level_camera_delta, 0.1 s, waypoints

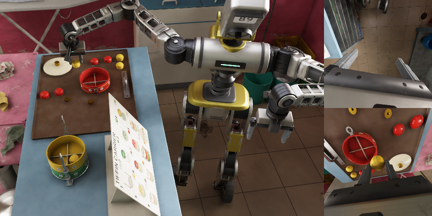R -384 1020 1261, -5 97 26, -98 0 -18, 38. L 396 924 741, 0 100 0, 99 0 -11, 110. Base. Camera 1189, 2 73 69, 100 -3 0

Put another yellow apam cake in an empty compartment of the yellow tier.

R510460400499520500499 L500500500 B500500500
